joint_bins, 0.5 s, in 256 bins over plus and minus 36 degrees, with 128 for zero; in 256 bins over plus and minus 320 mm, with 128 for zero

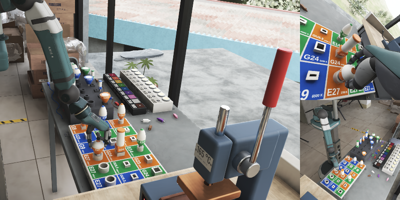R joints -57 65 98 -20 0, 357 493 98, 0 0 -100, 53 85 0, 23, tips -1 19 122, 19 71 125, 7 45 70. Torso joints 937. Base. Camera 1336 170 787, -80 43 -42, 44 89 10

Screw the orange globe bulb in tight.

128 128 128 128 128 90 127 119 130 127 136 129 128 128 128 128 128 128 128
